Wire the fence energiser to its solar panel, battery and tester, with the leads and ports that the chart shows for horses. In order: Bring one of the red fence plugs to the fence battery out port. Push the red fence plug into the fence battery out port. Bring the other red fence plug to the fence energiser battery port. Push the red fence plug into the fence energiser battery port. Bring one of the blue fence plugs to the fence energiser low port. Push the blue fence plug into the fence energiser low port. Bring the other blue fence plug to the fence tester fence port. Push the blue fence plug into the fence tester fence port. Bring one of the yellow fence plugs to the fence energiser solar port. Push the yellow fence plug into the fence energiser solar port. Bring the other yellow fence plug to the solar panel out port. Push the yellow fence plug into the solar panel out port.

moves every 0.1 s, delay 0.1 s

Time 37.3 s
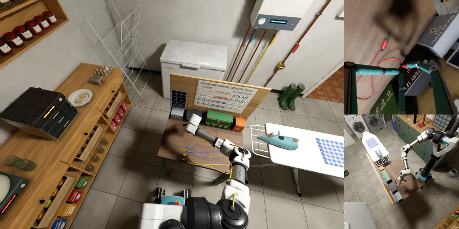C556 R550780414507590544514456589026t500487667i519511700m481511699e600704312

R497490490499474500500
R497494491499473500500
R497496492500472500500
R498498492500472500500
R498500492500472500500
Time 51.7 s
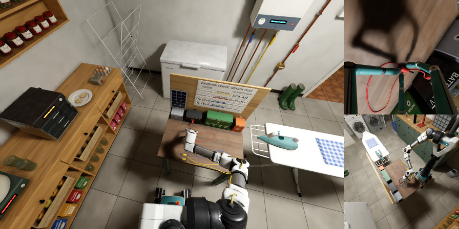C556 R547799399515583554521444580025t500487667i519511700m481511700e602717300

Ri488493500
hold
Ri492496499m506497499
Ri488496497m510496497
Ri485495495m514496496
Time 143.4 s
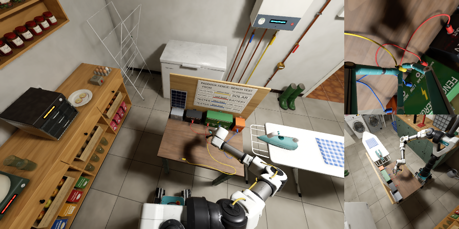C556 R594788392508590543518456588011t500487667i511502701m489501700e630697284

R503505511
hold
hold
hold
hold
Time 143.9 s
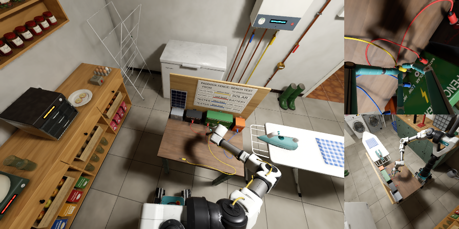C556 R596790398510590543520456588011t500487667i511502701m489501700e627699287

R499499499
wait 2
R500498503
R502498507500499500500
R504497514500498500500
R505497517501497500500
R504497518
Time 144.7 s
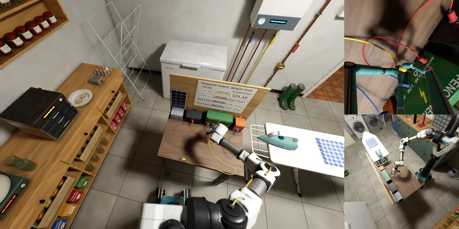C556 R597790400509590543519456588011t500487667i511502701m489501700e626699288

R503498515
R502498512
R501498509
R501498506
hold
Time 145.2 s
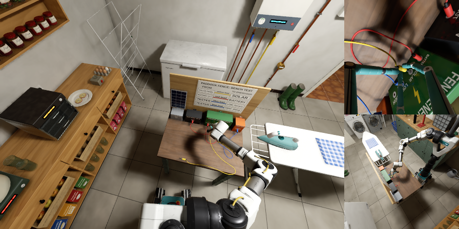C556 R599790406509590544518456588011t500487667i511501701m489501700e624699292

hold
hold
hold
hold
R500498502
R500498504
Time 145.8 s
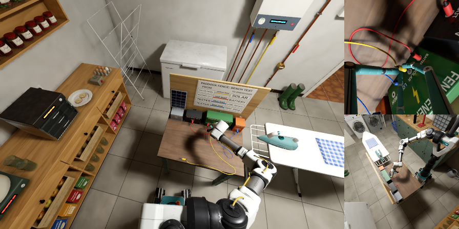C556 R599790407509590544518456588011t500487667i511501700m489501700e624699292

R501497508
R501497510
R502497511
R501498510
R501498508
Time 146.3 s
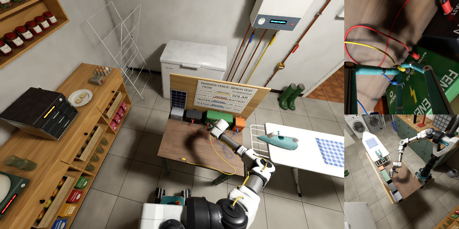C556 R600790410509590544518456588011t500487667i511497699m489497699e622699294

hold
hold
hold
Ri511506500m489506500
Ri512507499m488507499
Ri511507498m489507498
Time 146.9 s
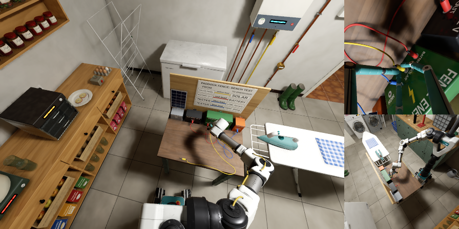C556 R600790411508590543518456588012t500487667i511496699m488496698e622699295

Ri508507500m492507500
Ri500506501m501506501
Ri496505502m504505502
Rm505503502
Ri496501501m504501501
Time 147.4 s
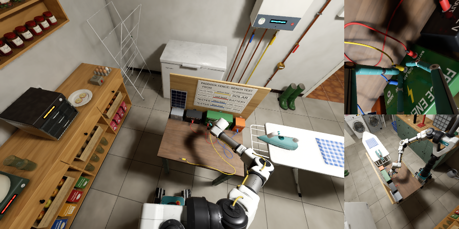C556 R600790411509590544518456588026t500487667i521508699m479508698e621699295

Ri498501500
Rm501500500
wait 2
R498499496
R497500491499501499500
R496501484499502499500e506498494
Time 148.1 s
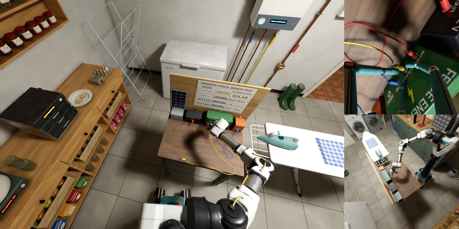C556 R600790411509590544518456588022t500487667i517510699m482509699e621699295

R494502479
R494501479500502500500
R494501482500502500500
hold
R497499494
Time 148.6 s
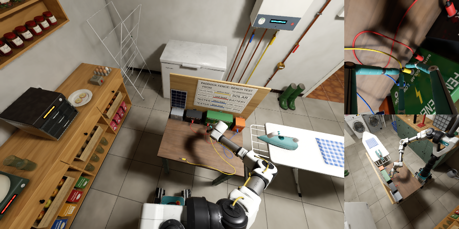C556 R598791404510590543520456588022t500487667i517510699m482509699e624699292

hold
hold
hold
Ri483490497m517491497
hold
Ri486492497
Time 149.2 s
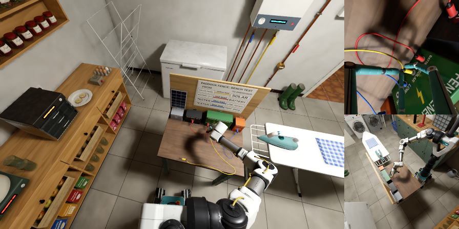C556 R598791403511590543520456588009t500487667i508504699m491504699e624699291

Ri488494496m513494496
Ri481492492m520492492
Ri476490489m525491489
Ri475492489m525492489
Ri474494488m526494488
Ri473496488m527495488
hold
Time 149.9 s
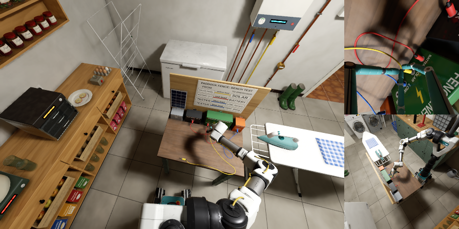C556 R598790403511590543521456587006t500487667i508502698m493502699e624699291

hold
R499499500
R500498503
R501498506
R501497509
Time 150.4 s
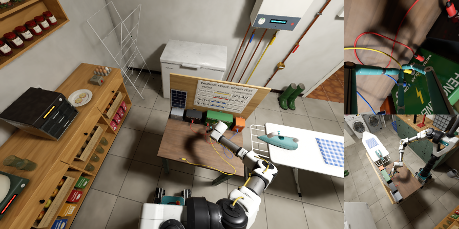C556 R598790404511590542521456588006t500487667i508501698m493501698e624699292

R502496512
R503496514i490501498m509502498
R503495516i484505497m515505497
R504495517i478509497m521510496
R504495517i476508496m522509495
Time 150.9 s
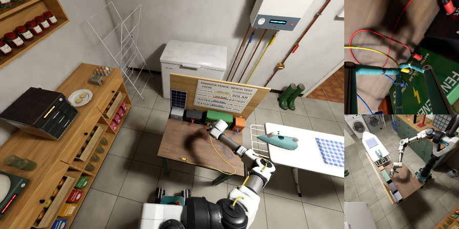C556 R599790408510590542521457588010t500487667i508493696m492492696e623699295

R504496517i475507495m524508494
R504497515i474507493m527506493
R503496509
R502497505
R500499501
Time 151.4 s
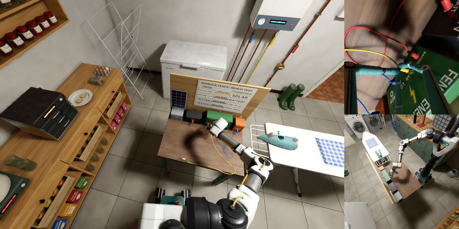C556 R600790411510590541521457588011t500487667i507491697m492491697e621699297

R499500495
R497502490
R497502487
R497503488
R498502491
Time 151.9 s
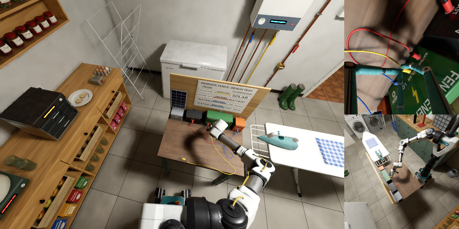C556 R599790407511590542521456588006t500487667i507500700m492500700e623700294

hold
Ri491496494m510496494
Ri489495493m512495493
Ri487493493m515494492
Ri481490490m521492490
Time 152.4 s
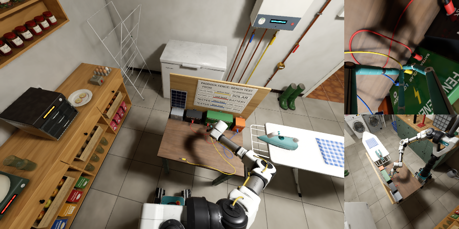C556 R599790406511590543521456587008t500487667i508504699m492504699e623700292

R498499496i500501496m499503496
Ri509507497m491507497
Ri509507497m491507497
R499498497i512506501m485508501
Ri506502503m492504503
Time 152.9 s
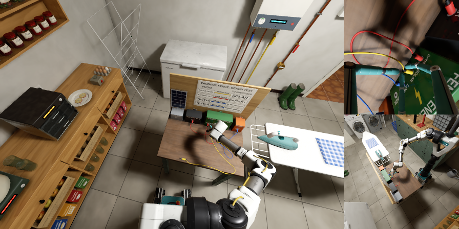C556 R599791405511590543520456588024t500487667i517511696m483511695e623700292

Ri502500504m497501504
Rm502498502
Rm503498501
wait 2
R499494499
R499488498
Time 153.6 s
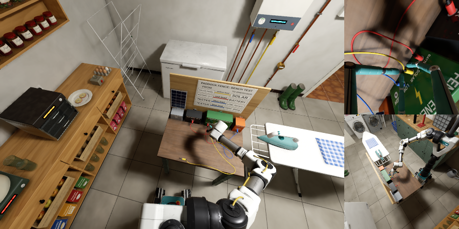C556 R599791405511590542520456588026t500487667i519511700m480511699e623700292

R498477496e507488499
R497468494
R492460488500496500500
R486458481500492500500
R477466473500485500500
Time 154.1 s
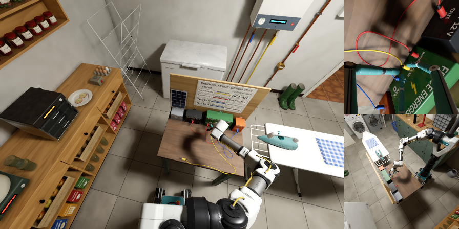C556 R598783404510590543520456588026t500487667i519511700m481511699e626696291

R470477466500479500500
R465490462499475500500
R462498461499473500500
R462502461499473500500
R461504461500472501500
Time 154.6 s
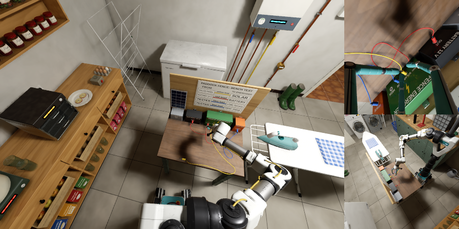C556 R587775392500590544497456590026t500487667i519511700m481511699e633691283

R461504461500472501500
R462504461500472501500e510491486
R461504461500472501500e508491489
R462504461499473500500
R461504462499472500500
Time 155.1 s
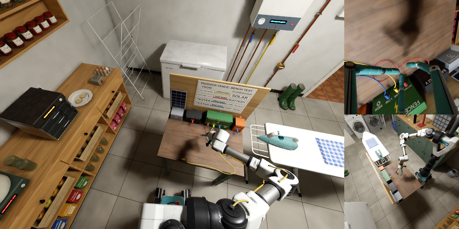C556 R572777378484590541465456583026t500487667i519511700m481511699e637688278

R461504462500472500500
R461504462500472500500
R461504462500473501500
R461504462499473501500
R460504462499472501500
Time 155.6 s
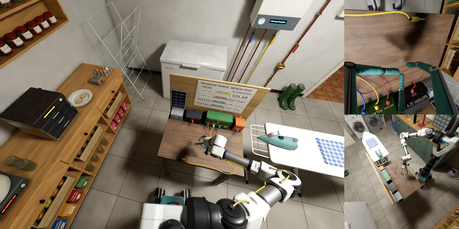C556 R555779362469590531436456563026t500487667i519511700m481511699e638688276

R460504463500472500500
R460504463500472500500
R462503464500473500500
R463503465500474500500
R467503470500478500500
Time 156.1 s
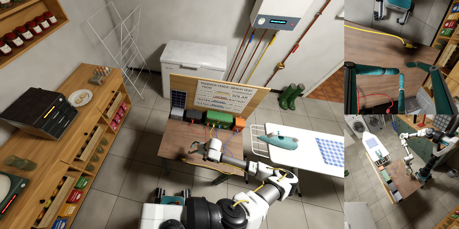C556 R541781349461590519419456539026t500487667i519511700m481511699e636689278

R472502474500481500500e494501512
R479502481499486500500
R485501487499490500500
hold
R495499496
